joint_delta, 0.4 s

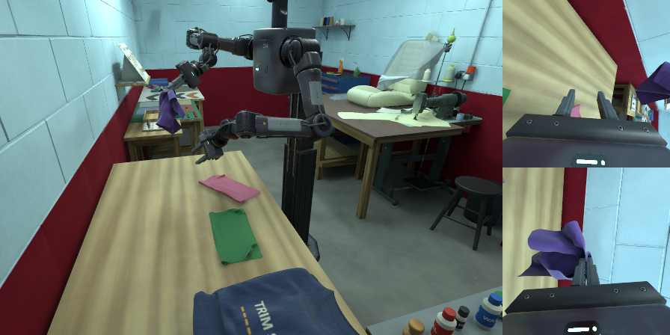R joints 100 32 -93 122 -75 -50 75, 548 -38 1272, 85 14 -50, 49 8 87, 3. L joints 2 32 -2 102 -64 -19 99, 515 166 1034, 47 -61 -64, 5 -70 71, 42. Torso joints 911. Base. Camera 771 1189 1463, -40 -82 -42, -90 44 0

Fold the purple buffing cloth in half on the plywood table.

R501439469417490486541498 L454475453569639432346503
